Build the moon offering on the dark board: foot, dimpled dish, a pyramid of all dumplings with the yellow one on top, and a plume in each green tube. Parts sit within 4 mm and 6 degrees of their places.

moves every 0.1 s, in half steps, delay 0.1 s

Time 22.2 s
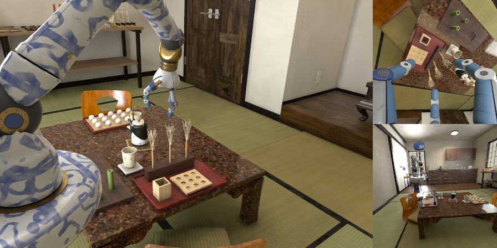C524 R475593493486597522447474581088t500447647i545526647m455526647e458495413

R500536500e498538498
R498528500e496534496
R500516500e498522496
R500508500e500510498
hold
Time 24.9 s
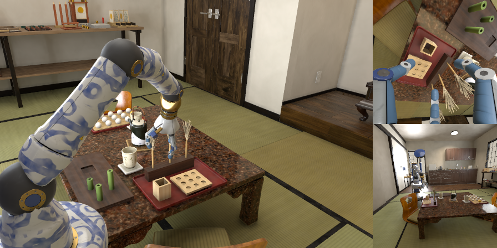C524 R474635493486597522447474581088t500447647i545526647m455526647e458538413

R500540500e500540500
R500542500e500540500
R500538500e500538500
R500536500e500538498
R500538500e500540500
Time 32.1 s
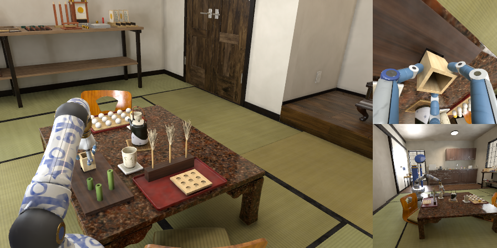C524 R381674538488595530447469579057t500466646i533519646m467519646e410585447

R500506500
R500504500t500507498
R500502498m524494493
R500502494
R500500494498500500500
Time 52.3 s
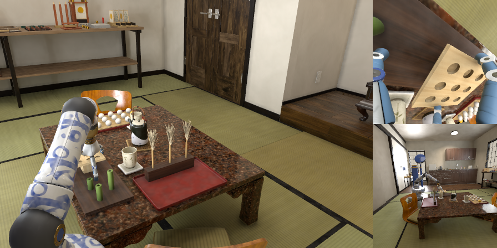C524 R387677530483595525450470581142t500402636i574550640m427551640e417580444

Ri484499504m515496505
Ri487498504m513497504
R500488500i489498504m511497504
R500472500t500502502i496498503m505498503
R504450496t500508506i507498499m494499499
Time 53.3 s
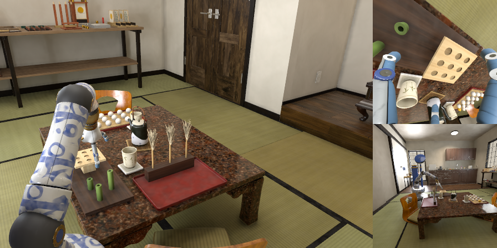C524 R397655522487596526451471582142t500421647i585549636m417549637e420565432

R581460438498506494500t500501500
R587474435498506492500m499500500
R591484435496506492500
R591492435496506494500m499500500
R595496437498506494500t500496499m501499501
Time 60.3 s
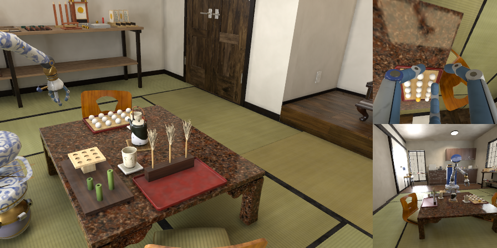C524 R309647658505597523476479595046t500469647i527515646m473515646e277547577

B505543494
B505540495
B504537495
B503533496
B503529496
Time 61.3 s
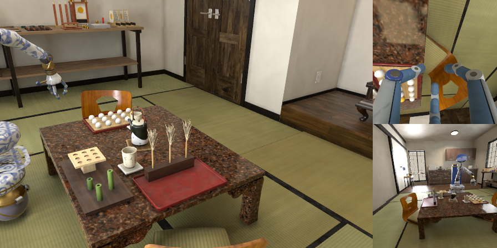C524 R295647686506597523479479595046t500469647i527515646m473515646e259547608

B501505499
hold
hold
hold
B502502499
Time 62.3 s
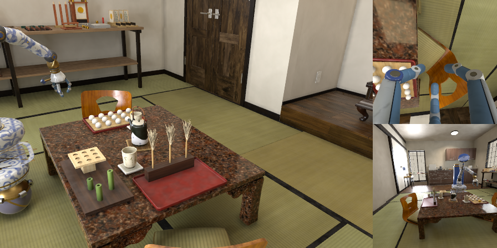C524 R299647700506597523482479596046t500469647i527515646m473515646e261547623

B509511496
hold
hold
hold
hold
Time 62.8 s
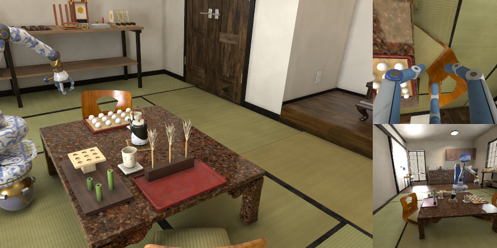C524 R300647703507597523483479596046t500469647i527515646m473515646e261547626

R512504491
R525510481
R546520464498502498500
R563528449498504496500
R575534438498506494500
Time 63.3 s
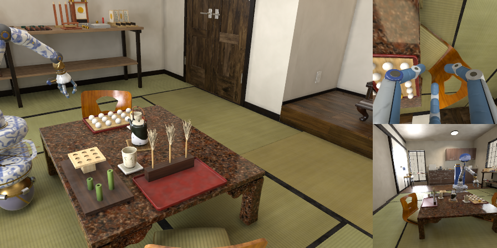C524 R310651696508597522484480597046t500469647i527515646m473515646e265548625

R581536436496508492500
R581536436496506492500
R581536436496506492500
R581536436498506494500
R583536436498508494500
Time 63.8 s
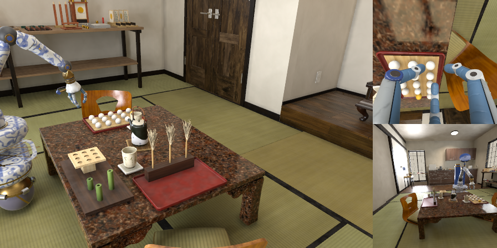C524 R332661678515597518489483598046t500469647i527515646m473515646e274552622

R581538436496508492500
R581538436496506492500
R575534440498504494500
R571534444498504494500
R554526457
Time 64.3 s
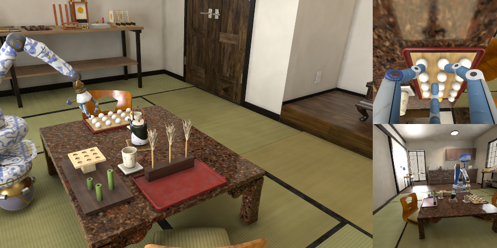C524 R353671661521597515493486599046t500469647i527515646m473515646e287559619

R533514472
R515506487500502498500
hold
hold
hold
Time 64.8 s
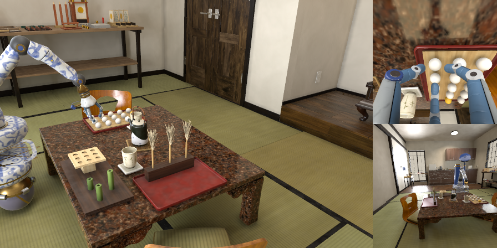C524 R358673658522597514494487599046t500469647i527515646m473515646e289561618

hold
R502510502t500502499i498499500m502499500
R506524506t500504499i496498499m504498499
R511540509t500501500i499499500m501499500
R512550509t500503499i497498499m503498499
R512544507t500499501i501500501m500500501
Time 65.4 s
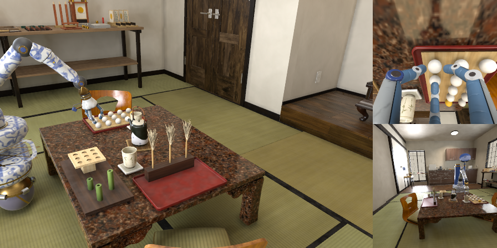C524 R359679659522597514494487599041t500472646i525514646m475514646e294566620

R508530504i501501501
R504514502
hold
hold
Rt500504500i497498500m503498500
R500500500t500507500i495497500m505497500
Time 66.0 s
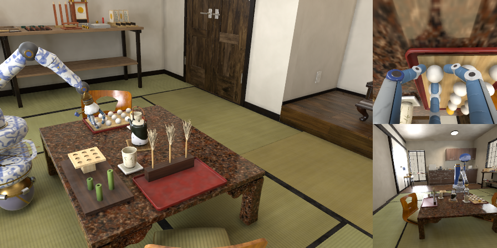C524 R361685660522597514494487599041t500471647i525514647m475514647e296569621

Rm505497500
Rt500502499i498499499m503499499
Rt500505497i494497497m506497497
hold
Ri495497498
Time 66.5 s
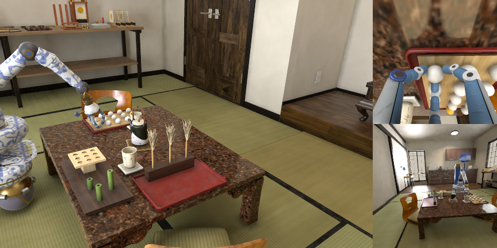C524 R361685660522597514494487599034t500475647i522513646m479513647e296569622

hold
hold
R498488500
R498476494
R503470476500502500500
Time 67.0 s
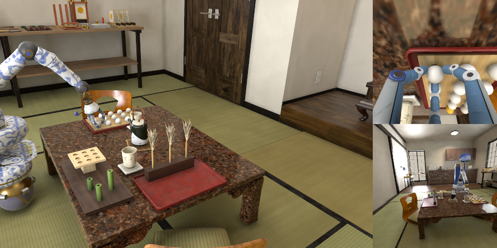C524 R361682659522597514494487599034t500476646i522513646m479513647e295567621

R508472456500504500500
R514470429500508500500
R519470409500512500500
R523472399500514500500
R523472397500514500500
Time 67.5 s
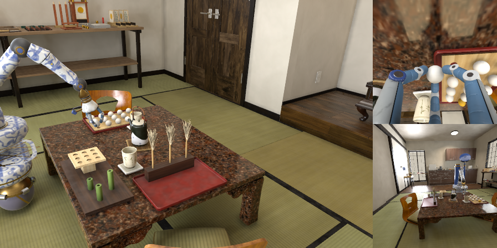C524 R365674639524596512503487599034t500476646i522513646m479513647e292562609

R523476397500514500500
R523476397500514498500
R523476397498516498500
R523476395498516500500
R525478397500518500500
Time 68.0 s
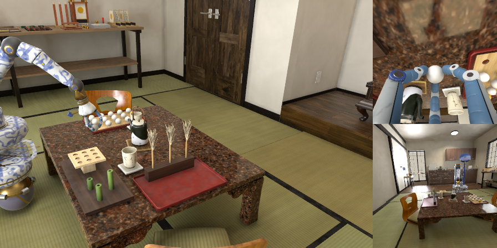C524 R371668611526596509516487598034t500476646i522513646m479513647e290560597

R525480397500520498500
R523482397500524498500
R523482393500530498500
R525484395500532498500t500504499m505496498
R525486397500534498500
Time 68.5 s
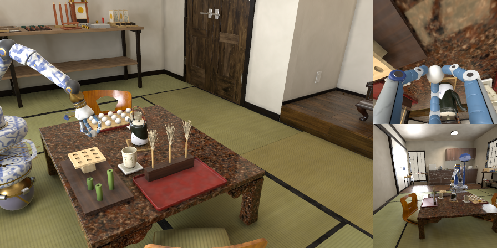C524 R377663582528596503539486591034t500476646i522513646m479513647e290562587

R525486397500532496500
R525486395498528496500
R525488397498524498500
R525490399500520498500
R525490401500516498500
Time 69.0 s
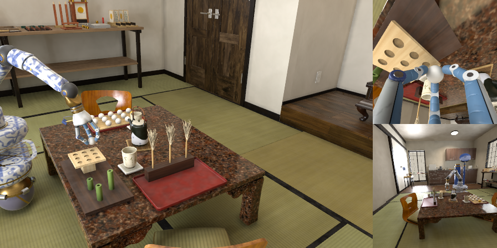C524 R384659554530595496560485579034t500475647i522513646m478512647e294568579

R523492407498512498500
R516496431498508498500
R510496455
R505498480
hold
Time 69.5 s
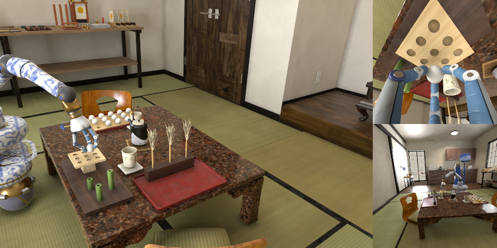C524 R388658537530595493565485575034t500475647i522513646m478512647e297576572

hold
hold
R510506499
R522514499
R530522496
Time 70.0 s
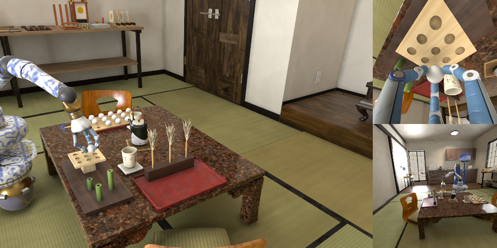C524 R391660537530595493565485575034t500475647i522513646m478512647e299579572

R530524496
R522524497
R514520497t500503499i496497498m504497498
R506512500t500501500i499499500m501499500
R502506500t500499500i501500500m499500500
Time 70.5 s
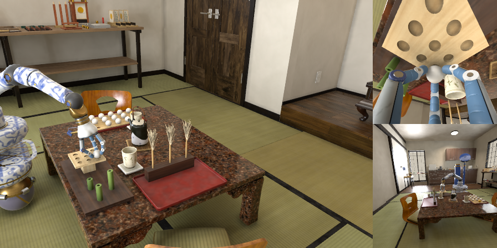C524 R396665537530595493565485575034t500475647i522513646m478512647e304586571

Rt500499500i501501500m499501500
Rt500498500i502501500m498501500
Rt500497500i502502500m498501500
Rm498501500
R500496500i501501500
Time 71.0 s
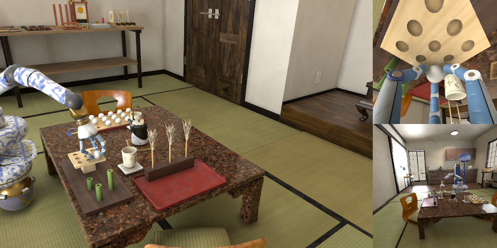C524 R396665536530595493565485575041t500471647i525515647m476514647e304586571

R496484502t500498500i502501500m497502500
R490472507
R479464527
R471464552502496502500
R464472578500490502500
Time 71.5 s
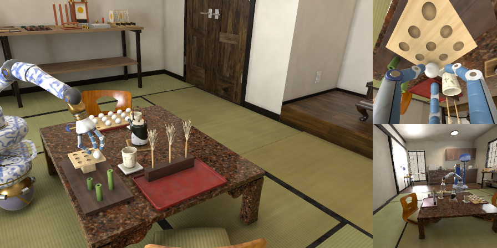C524 R392658542531595494564484575046t500469647i526516647m473515647e299577574

R461484596500488502500
R459492606500486502500
R461498606500486502500
R463502606500488502500
R463504606502488502500
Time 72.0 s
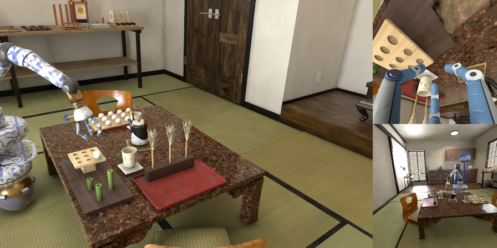C524 R381657570531595497555485582046t500469647i526516647m473515647e290562586

R463508606502486502500
R465510606500486502500
R466510608500484502500
R465512604500484502500
R467514604500482502500
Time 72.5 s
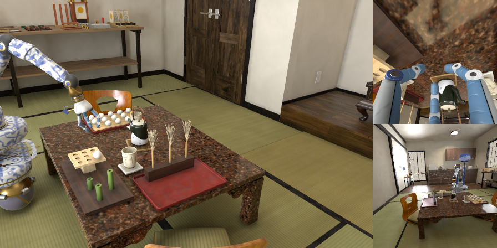C524 R372660599530595501543486589046t500469647i526516647m473515647e285556598

R467516604500480504500
R467518606500478504500
R469518604502476502500
R469520606502472502500
R467520606500470502500
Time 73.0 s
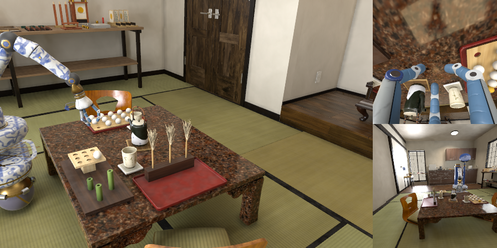C524 R363665628527596507523487596046t500469647i527516647m473515647e284555607

R467518606500472502500
R467518604500474502500
R467518604500476502500
R467516606500478502500
R467518600500484502500
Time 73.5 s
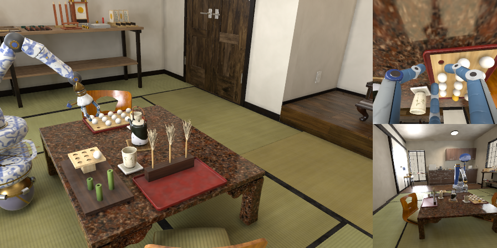C524 R354669657523597512500488599046t500469647i527516647m473515647e285558617

R471518592502488502500
R479512567502494500500
R486508543
R493504520
R498502506500498500500
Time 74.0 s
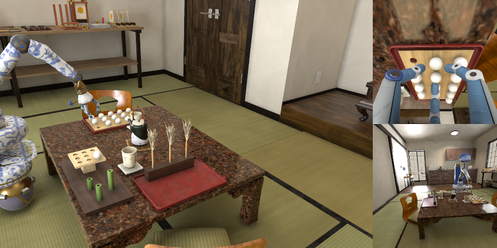C524 R349673673522597514495487599046t500469647i527516647m473515647e286560626

hold
hold
R502510502t500502500i499499500m502499500
R506524504
R508540506
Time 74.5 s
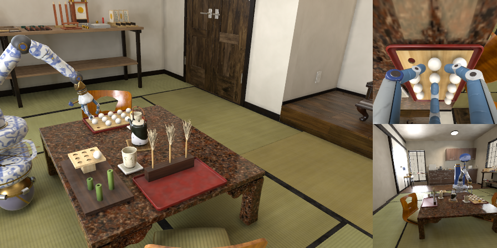C524 R349675673522597514494487599043t500471647i526515647m474515647e287562627

R508548506
R508542506
R506530504
R504516502
hold
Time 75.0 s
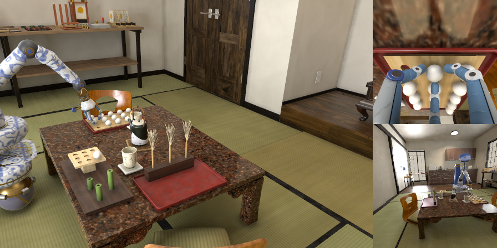C524 R351685675522597514494487599042t500471647i526515647m475514647e292568630

hold
Rt500504500i497499500m503498500
Rt500506500i496497500m505497500
Ri496497500m505497500
Rt500501500i496497500m504498500
Rt500504498i496498498m505497498
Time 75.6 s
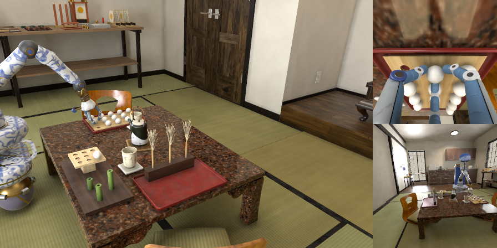C524 R351685675522597514494487599035t500475647i523513647m477513647e292568630

Rt500505498i496498498m506497497
Rm505497497
Rm504498498
hold
hold
R498488500m504497499
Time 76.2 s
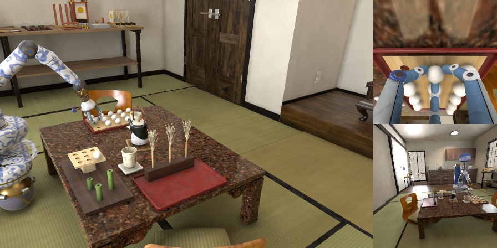C524 R351685675522597514494487599034t500476647i522513647m478513647e292568630

R498478496
R503478482500504500500
R512482463500506500500
R521480439502510500500
R526474417502514500500
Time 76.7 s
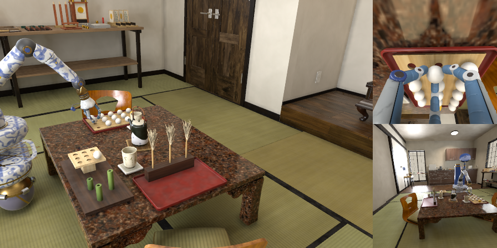C524 R353680669522597513497487599034t500476647i522513647m478513647e290564624

R529470404500516498500
R529468402498516498500
R531466400500516500500
R531466404500516500500
R531464402500516500500
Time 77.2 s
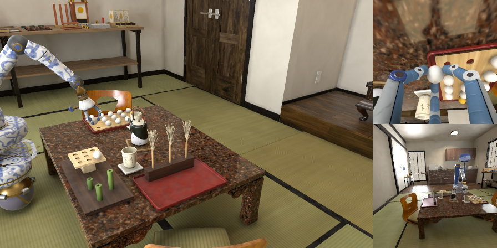C524 R361672643525596511511486598034t500476647i522513647m478513647e288558610

R531464400498516498500
R531462400498518498500
R531464404500518500500
R531468400500518500500
R531472400500520498500
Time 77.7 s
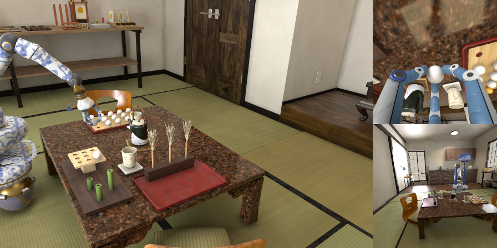C524 R368663619527596507525486596034t500476647i522513647m478513647e286556601

R529476400500520498500
R529482398500520498500m504496498
R531488396500520498500
R531494396498518498500
R529500396498518498500
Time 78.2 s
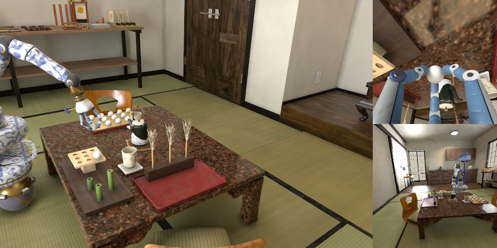C524 R377657588529596501544485589034t500476647i522513646m478512647e288559590

R529506396500518498500
R529510396500518498500
R529514396500518498500
R529516400500518498500m505496498
R527518406500518498500i496497498
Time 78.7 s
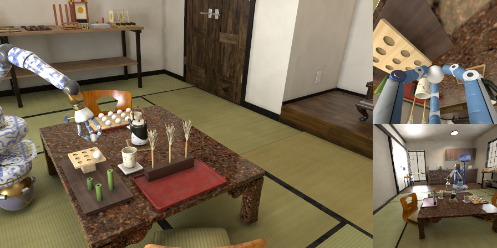C524 R385659559530595497558485580034t500476647i522513646m478512647e295569579

R522516427498512498500t500505498i495497498m506496497
R515516449498508498500
R511516475t500504498i497498499m505497498
R508518492500502498500t500503499i498499499m503498499
R504514498t500501500i499500500m501499500
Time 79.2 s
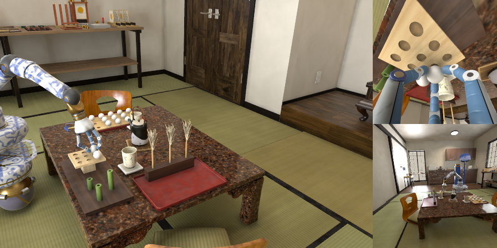C524 R390664545530595494564485575034t500476647i522513646m478512646e299577574

R502506500t500499500i500501500m499500500
Rt500499500i501500500m499500500
Rt500498500i502501500m498501500
Rt500498500i502501500m498501500
Rt500498500i502501500
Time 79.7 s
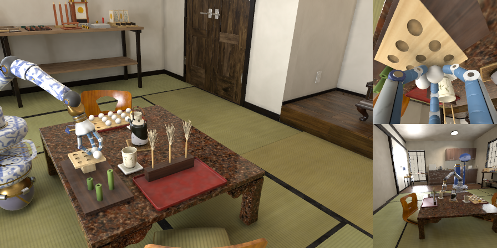C524 R390665545530595494564484575038t500474647i524514647m476513647e300577574

Rt500497500i501500500
R500498500i501501500m499501500
R496486500t500497500i502501500m498502500
R490472507
R479464525500498500500
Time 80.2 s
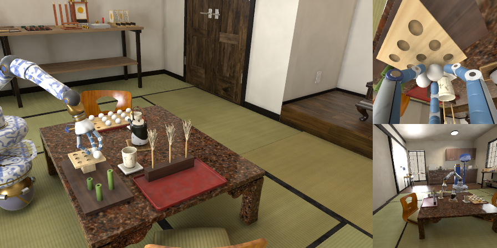C524 R389662545531595494564484575045t500469647i526515647m474515647e298575574

R470464548500496500500
R466472572500492502500
R463482592500488502500
R461492602500488502500
R461498602500488502500
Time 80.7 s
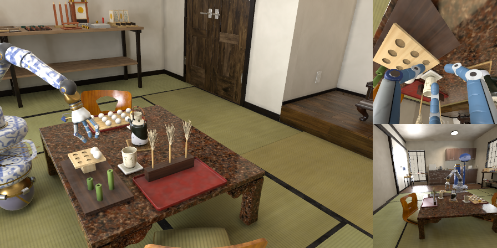C524 R380656565531595496558485580046t500469647i527515647m473516647e289562584

R461502604500486502500
R463504602500488502500
R463508602500488502500
R463510602500488502500
R463510604502486502500
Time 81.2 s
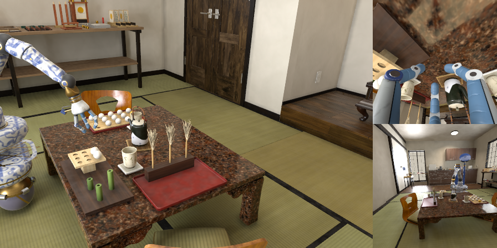C524 R370658594530595499549486586046t500469647i527515647m473516647e283554596

R465512602502486502500
R467516600500486502500
R467516600500484502500
R465518602500482504500
R467518602500480502500
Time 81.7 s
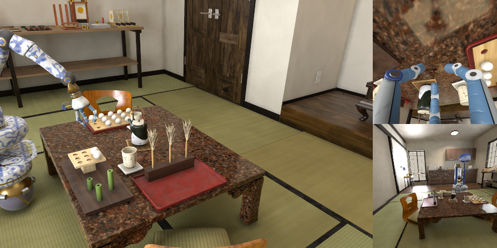C524 R360662622529596503536486592046t500469647i527515647m473516647e280552606

R467520602500478502500
R467520600500474502500
R467520600502474502500
R467518600502474502500
R467516602500476502500
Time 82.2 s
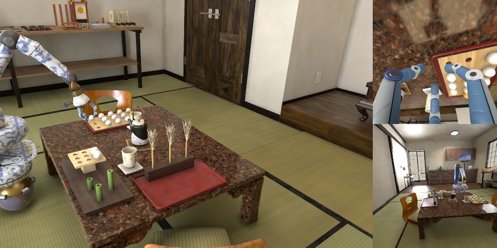C524 R352667647526596509517487598046t500469647i527515647m473516647e280554614

R467514604500478502500
R467512602500480502500
R467512600500482502500
R469512598502484500500
R471512590502488500500
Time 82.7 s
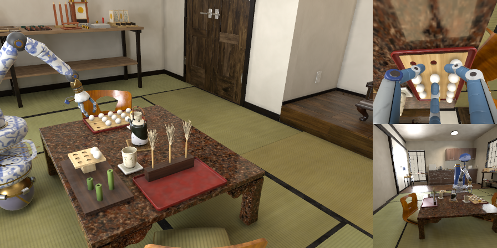C524 R342671677523597513497487599046t500469647i527515647m473516647e282558628

R477508567
R486504541500498500500
R495502518
R498500506
hold
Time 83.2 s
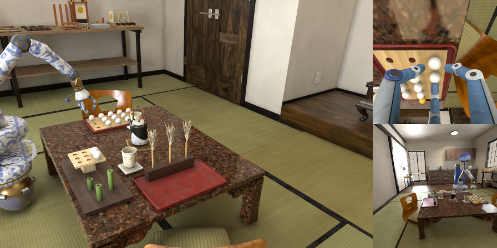C524 R339673688522597514494487599046t500469647i527515647m473516647e282561634

hold
R504512500t500502500i499500500m501499500
R506526502t500505498i495497498m506497498
R508540506t500502500i498499500m502499500
R508546506
R508542506
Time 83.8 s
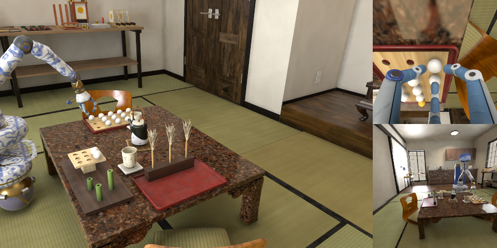C524 R340679688522597514494487599040t500472646i524514646m476514646e285565637

R506530506
R502516502
hold
hold
Rt500504500i498499500m503498500
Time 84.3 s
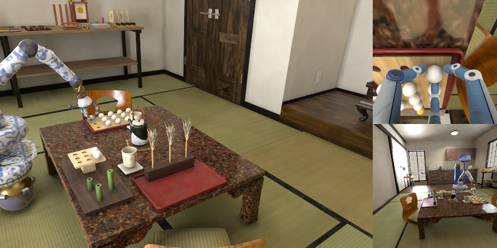C524 R341685689522597514494487599041t500471647i525514647m475514647e287568638

Rt500506500i496497500m505497500
Rt500506500i496497500
Rt500502499i498499500m501499499
Rt500504498i496498498m505497497
hold
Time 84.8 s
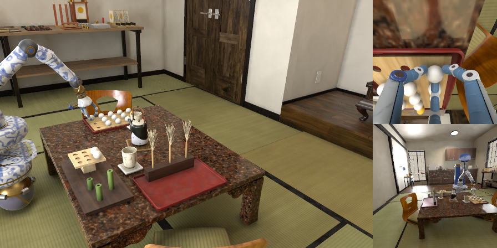C524 R341685689522597514494487599034t500475647i522513647m478513647e287568638

Ri497498498m505497498
hold
Rm504497499
hold
hold
